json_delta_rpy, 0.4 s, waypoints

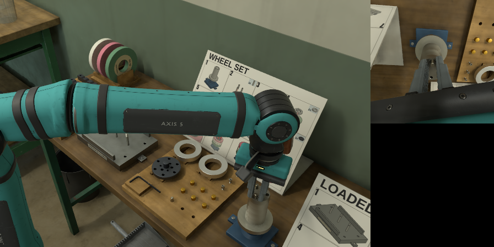R 359 -513 995, 0 2 -100, 0 100 2, 15. Base. Camera -211 -608 1644, 70 34 -62, 44 -90 0

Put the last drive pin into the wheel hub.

{"arm": {"position": {"x": 0.4, "y": 1.3, "z": 15.1}}, "base": {"forward": 0.1, "left": 0.2, "turn_left": 0.0}}
